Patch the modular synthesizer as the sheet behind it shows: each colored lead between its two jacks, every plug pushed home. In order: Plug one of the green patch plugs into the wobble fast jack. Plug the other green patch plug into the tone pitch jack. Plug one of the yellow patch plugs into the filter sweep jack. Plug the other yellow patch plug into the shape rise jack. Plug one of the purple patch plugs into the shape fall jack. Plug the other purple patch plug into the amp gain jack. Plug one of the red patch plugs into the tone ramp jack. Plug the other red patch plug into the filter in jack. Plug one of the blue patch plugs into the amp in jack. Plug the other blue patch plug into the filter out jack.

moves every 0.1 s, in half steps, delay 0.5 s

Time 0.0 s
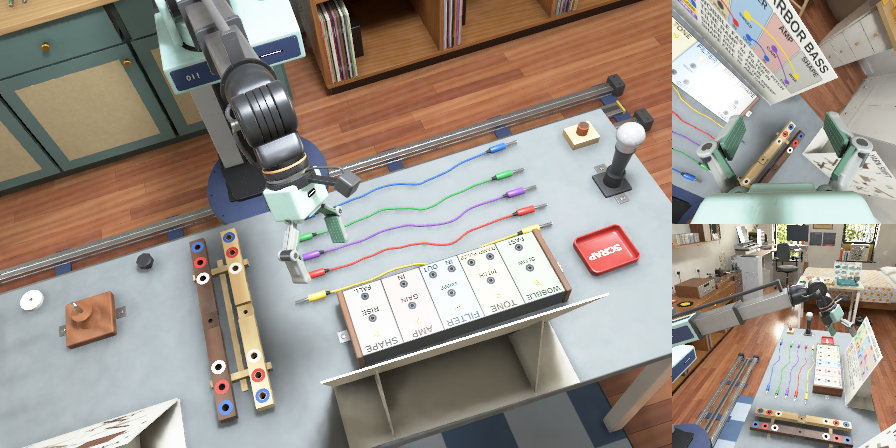C556 R472688358521583449456461419096e451649409

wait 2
R500502500e501500501
Re500500500
Re500500500
Re501498501
Re499496501
Re499494501
Re501496501
Re501496501
Re500494503
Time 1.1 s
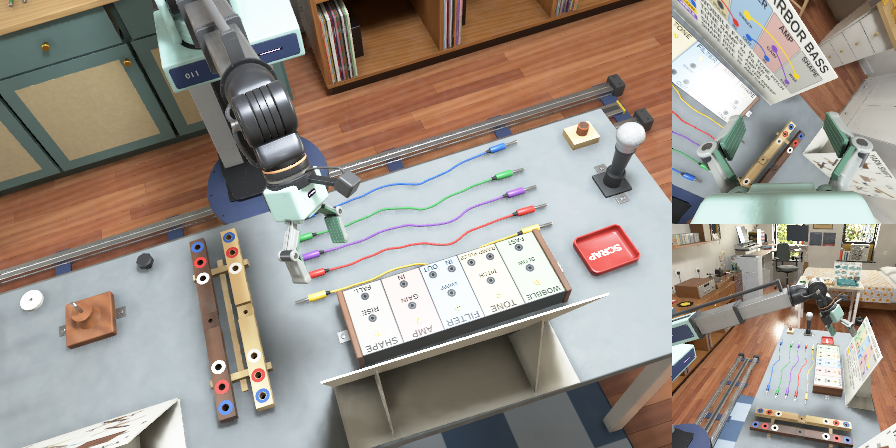C556 R472688358521583449456461419096e451649409

Re499494501
Re501494501
Re499494501
Re499494501
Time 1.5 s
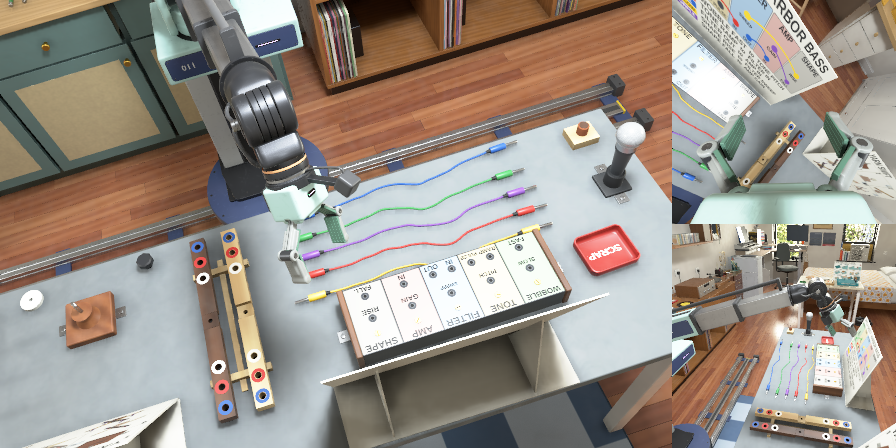C556 R472688358521583449456461419096e451648409

R500500500
Re501496501
hold
hold
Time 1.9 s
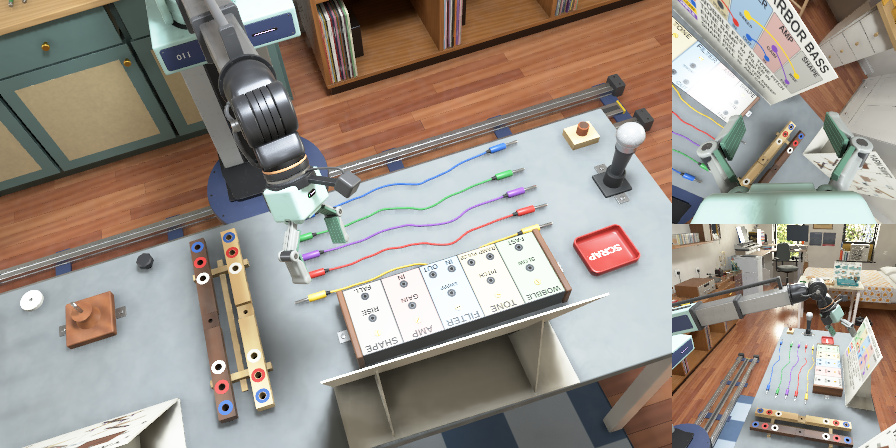C556 R472688358521583449456461419096e451647409

hold
hold
B500502500
B500508500
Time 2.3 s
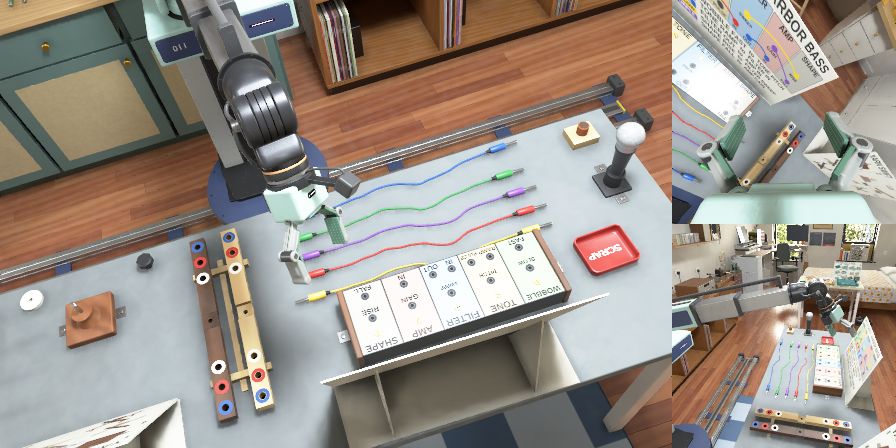C556 R472689358521583449456461419096e451647410

B500519500
B500531500
B500541500
B499549500
B499556500
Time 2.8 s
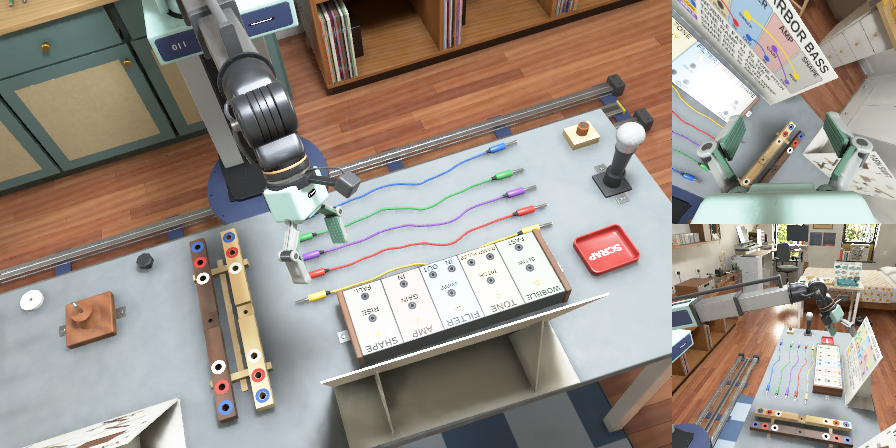C556 R472688358521583449456461419096e451647410

B500562500
B500565500
B500566500
B500564500
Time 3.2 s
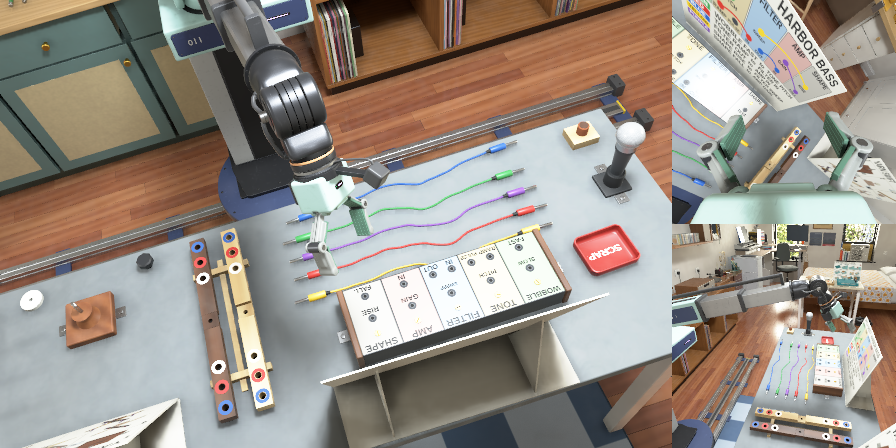C556 R484688361521583449456461419096e462647413

R500500500 B499561499
B499557499
B500550500
B500542500
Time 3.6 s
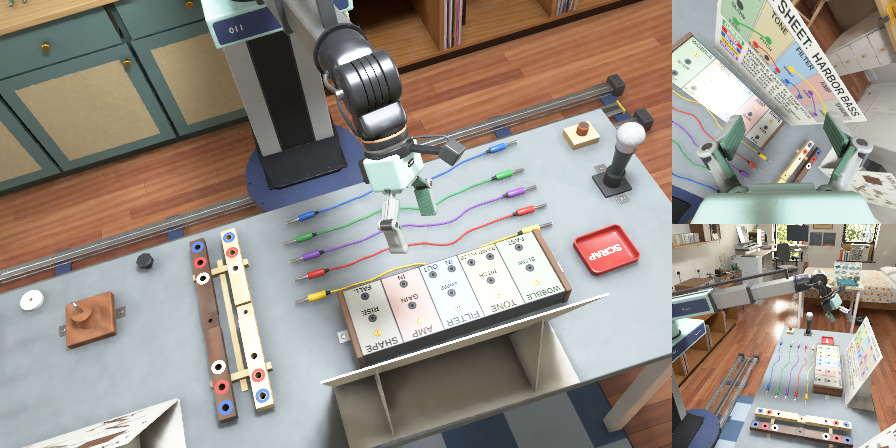C556 R509688369521583449456461419096e488647420

B500532500
B500521500
B500510500
hold
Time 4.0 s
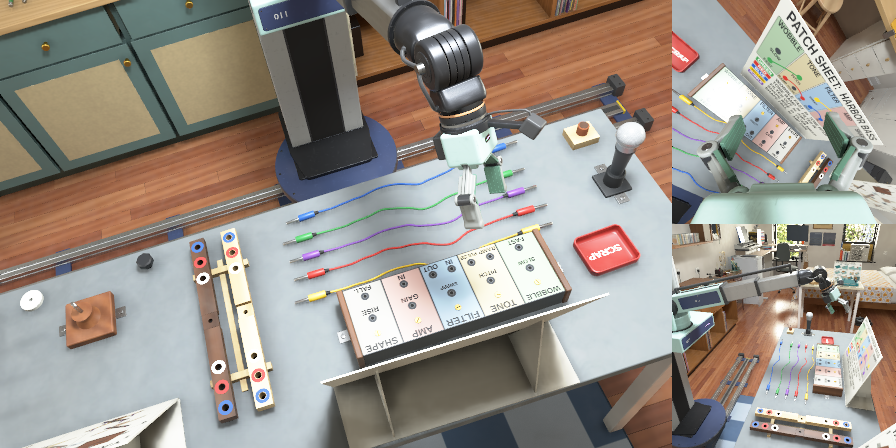C556 R535688376521583449456461419096e514647428

hold
hold
hold
R500526534501496499460
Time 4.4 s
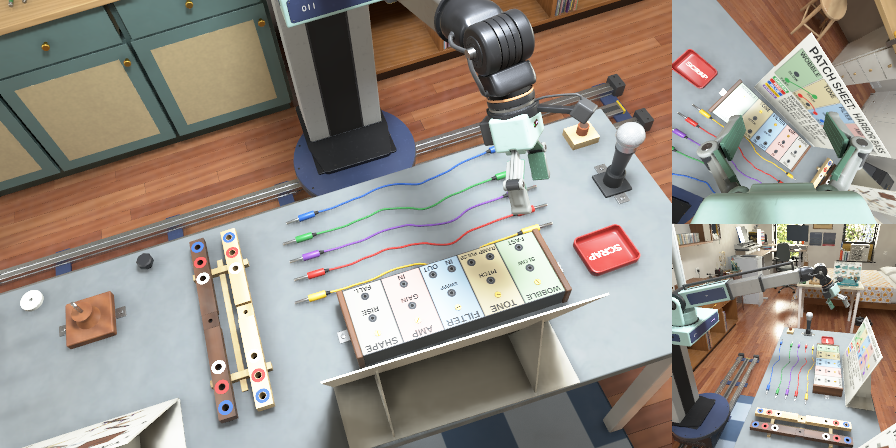C556 R550688380521583449456461419096e528646432

R498552569501492496460
R498572598504486493460
R496576605504480490460
R496576605506476489468
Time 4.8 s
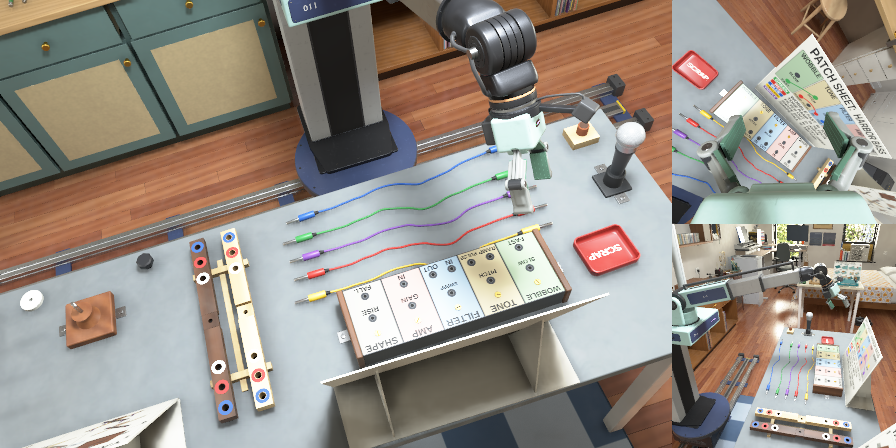C556 R550688380521583449456461419096e528646432

R496576605507474487500
R496574605509474489500
R496576605511472489500
R496576605511472489500
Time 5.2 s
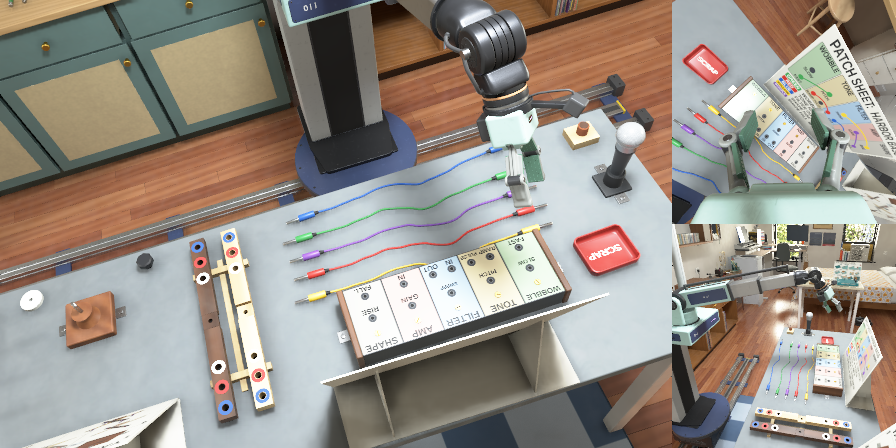C556 R550695390525583451459463417057e526653440

R496578602513470490500
R498580600513470490500
R498584598516468490500
R498588595518466490500
